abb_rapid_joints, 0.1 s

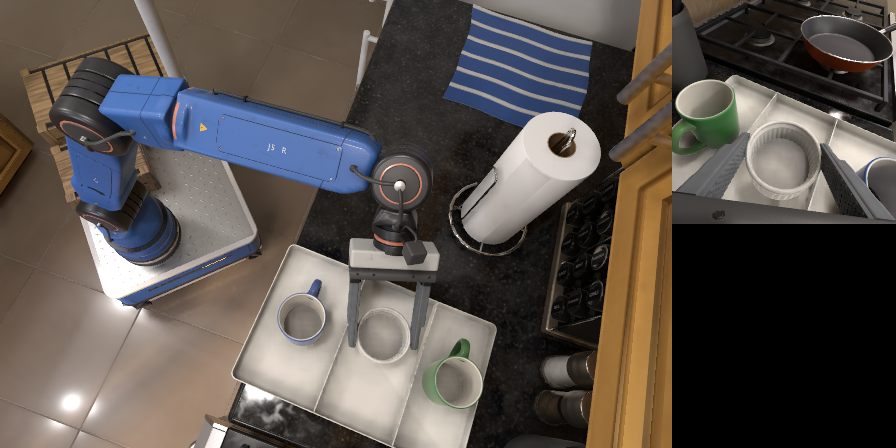R joints -47 18 69 -46 81 -103, 933 351 97, 65 -35 -67, -47 -88 0, 89. Camera 958 211 843, -30 20 -93, 44 90 5
MoveAbsJ [-46.9,18.1,69.2,-46.4,80.7,-102.5], vmax, fine, tool0;
g_MoveTo 89.0;

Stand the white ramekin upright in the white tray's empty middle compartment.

MoveAbsJ [-45.5,18.9,71.4,-47.1,78.2,-100.2], vmax, fine, tool0;
g_MoveTo 79.5;
